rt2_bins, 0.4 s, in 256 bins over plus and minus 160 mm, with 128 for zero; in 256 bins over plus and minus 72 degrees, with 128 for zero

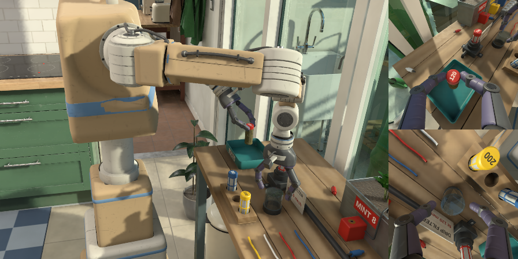R 412 -268 69, 0 0 -100, -56 83 0, 67, tips 0 -42 146, 0 41 146. L 470 35 129, 45 -60 -66, -80 -60 0, 24, tips 0 20 146, 0 -20 146. Base. Camera -77 -1015 671, 28 86 -44, 95 -30 2

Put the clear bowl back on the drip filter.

0 128 128 114 128 128 128 166 128 138 128 128 118 128 128 128 128 128 128 128 237 128 128 128 128 128 128 128 128 128
